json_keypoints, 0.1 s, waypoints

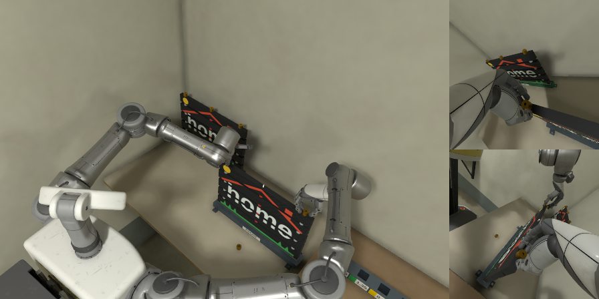R 642 -402 329, 1 0 -100, 0 100 0, 22, tips 16 32 134, 26 71 135, 7 69 136, -11 43 71. L 690 -24 330, 0 -2 -100, -79 -61 1, 22, tips 15 -31 135, 25 -70 135, 6 -70 136, -11 -43 71. Base. Camera -131 -519 1270, 62 39 -68, 56 -83 4
{"right": {"points": [640.6, -401.6, 449.2, 642.0, -422.4, 329.2, 641.9, -380.8, 329.2], "thumb": [15.5, 32.2, 134.5], "index": [25.6, 71.1, 135.3], "middle": [7.1, 69.0, 135.6], "ring": [-10.6, 43.1, 70.9]}, "left": {"points": [690.4, -22.5, 449.8, 673.3, -37.2, 330.1, 706.7, -11.5, 329.6], "thumb": [15.4, -31.5, 134.5], "index": [25.4, -70.0, 135.5], "middle": [6.3, -69.7, 135.6], "ring": [-11.0, -43.4, 71.1]}, "base": [0.0, 0.0, 0.000]}

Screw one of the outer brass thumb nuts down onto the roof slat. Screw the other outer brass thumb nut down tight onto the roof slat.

{"right": {"points": [641.4, -399.8, 450.5, 643.5, -416.9, 330.4, 639.7, -381.7, 330.6], "thumb": [16.1, 35.5, 134.5], "index": [25.6, 68.3, 135.2], "middle": [7.1, 65.8, 135.5], "ring": [-10.6, 43.1, 71.0]}, "left": {"points": [689.6, -24.2, 451.1, 676.2, -36.1, 331.1, 702.1, -11.4, 331.1], "thumb": [15.9, -34.8, 134.5], "index": [25.4, -67.0, 135.4], "middle": [6.3, -66.7, 135.5], "ring": [-11.0, -43.9, 70.8]}, "base": [0.0, -0.3, 0.000]}
